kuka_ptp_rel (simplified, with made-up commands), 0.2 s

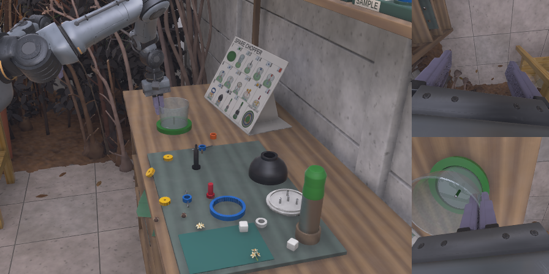R joints -44 125 14 101 -53 13 105, 447 -500 78, 3 -8 -100, -34 94 -9, 7. L joints 63 -20 -10 41 -1 -106 23, 666 -11 140, 0 0 -100, 0 100 0, 94. Torso joints 732. Base. Camera -1049 -714 716, 89 2 -45, 3 -100 0

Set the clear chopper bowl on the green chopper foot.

R: PTP_REL {A1 -0.24, A2 0.03, A3 0.05, A4 -0.07, A5 0.15, A6 -0.06, A7 0.04}
R: GRIP(0.0)
